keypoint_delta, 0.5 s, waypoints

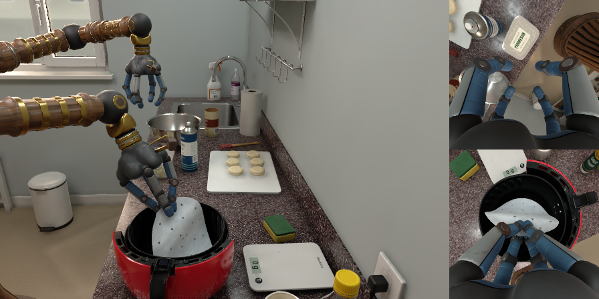R -138 482 740, 45 87 -18, -83 34 -44, 3, tips 0 -11 182, 10 0 183, -2 11 184, -13 0 185. L -304 366 1321, 0 100 0, -20 0 -98, 72, tips 0 46 179, 45 0 179, 0 -46 179, -46 0 179. Base. Camera 1567, 1 40 92, 100 -2 0

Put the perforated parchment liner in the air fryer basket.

R521553491485509504492505508t500508496i491500496m502490496r512500495 L500500500499500496501500505i500500500m500500500r500500500 B500500500
